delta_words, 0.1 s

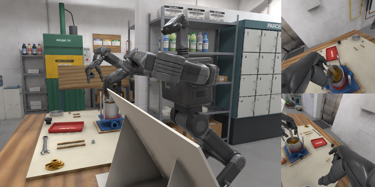R -275 120 1215, 25 94 -23, -67 0 -74, 61, tips 15 -5 124, 15 98 125, 6 44 74, -10 40 66, -22 39 59. L -145 161 973, -14 96 25, 92 3 39, 16, tips 15 -25 124, 16 -68 126, 6 -43 74, -10 -40 66, -22 -39 60. Base. Camera 343, 0 16 99, 100 -1 0

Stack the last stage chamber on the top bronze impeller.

R left 48 down 24 near 6 cw 6 close 1t500500500i500500500m500500499r500500500l501500499 L right 15 up 35 near 40 tipaway 1 cw 6 close 1t500500500i500500500m500500500r500500500l500500500 B500500500
